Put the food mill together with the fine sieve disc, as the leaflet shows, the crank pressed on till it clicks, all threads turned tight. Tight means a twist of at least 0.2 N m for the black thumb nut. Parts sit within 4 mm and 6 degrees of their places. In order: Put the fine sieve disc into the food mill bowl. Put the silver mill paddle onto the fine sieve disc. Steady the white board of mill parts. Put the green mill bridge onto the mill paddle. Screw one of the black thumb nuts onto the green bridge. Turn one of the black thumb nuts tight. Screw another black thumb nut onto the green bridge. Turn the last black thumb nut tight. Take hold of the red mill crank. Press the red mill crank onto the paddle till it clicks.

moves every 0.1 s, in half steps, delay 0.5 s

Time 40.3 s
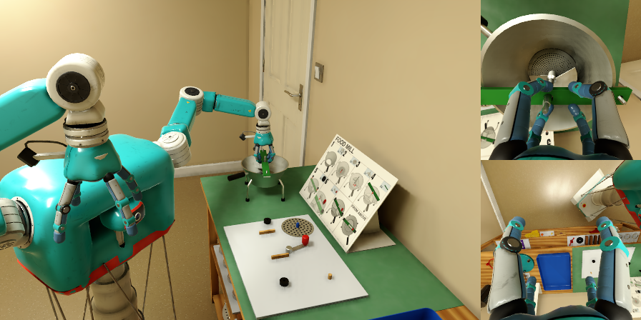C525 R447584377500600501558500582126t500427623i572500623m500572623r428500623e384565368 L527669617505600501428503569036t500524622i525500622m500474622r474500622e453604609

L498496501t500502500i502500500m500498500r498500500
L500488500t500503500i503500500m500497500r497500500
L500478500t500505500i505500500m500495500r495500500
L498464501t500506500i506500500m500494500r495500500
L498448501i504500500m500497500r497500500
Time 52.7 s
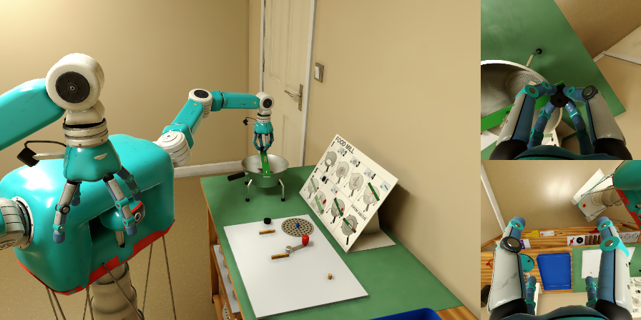C525 R447584377500600501558500582126t500427623i572500623m500572623r428500623e384565368 L527666640500600501477500597020t500514623i517500622m500481622r484500623e461606609

L501502497499614503500t501486492i480498489m504525485r524498485
L501504497498616501500t501486492i480498490m504525486r524498485
L499502498500614500500t501486492i480498489m504525485r524498485e498512504
L498502497500614500500t501486492i480497489m504525485r524498485
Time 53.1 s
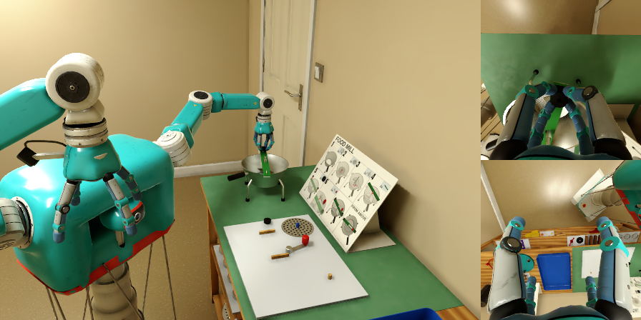C525 R447584377500600501557500582126t500427623i572500623m500572623r428500623e384565368 L527666640501600501559499581020t500514622i517500622m500480622r484500623e461608609

L498504497498614501500t501486492i480497489m504525485r524498485
L497502499498614501500t501486492i480497489m505525485r524498485e498508501
L497502499498614501500t501486492i480497489m505525485r524498485
L497502499500616500500t501486492i480497489m505525485r524498485e495512503
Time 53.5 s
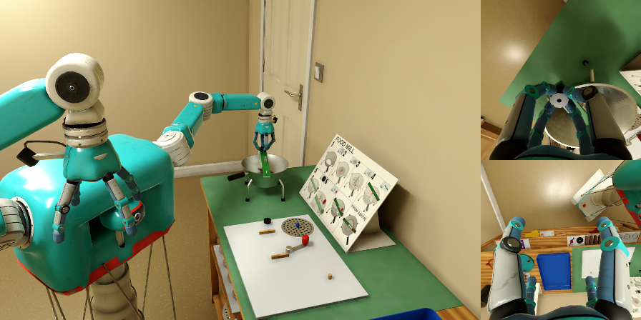C525 R447584377500600501558500582126t500427623i572500623m500572623r428500623e384565368 L528666639500600501600500507020t500514622i517500622m500480622r484500623e462609609

L496502500500616500500t501486492i480497489m505525485r524498485
L496502500500616500500t501486492i480497489m505525485r524498485
L496502500501614502500t501486492i480497489m505525485r524497485e497508502
L497502502501614502500t501486492i480497489m505525485r524497485
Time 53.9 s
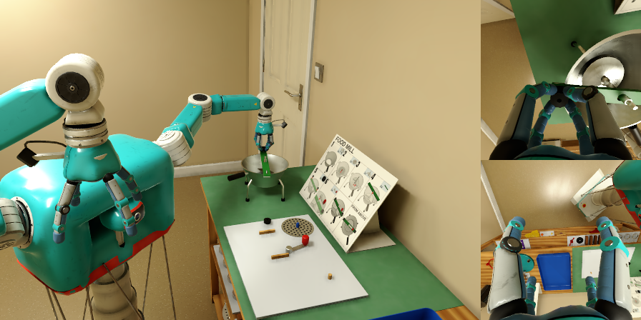C525 R447584377500600501558500582126t500427623i572500623m500572623r428500623e384565368 L527666639500600501570501429020t500514622i517500622m500480622r484500623e461610610

L497502502498614501500t501486492i480497489m505525485r523497485
L497502502498608501500t501486492i480497489m505525485r524497485e498508501
L499502503500568500500t501487492i480497489m505525485r523497485
L498502501500524500500t501487492i480497489m505525485r524497485
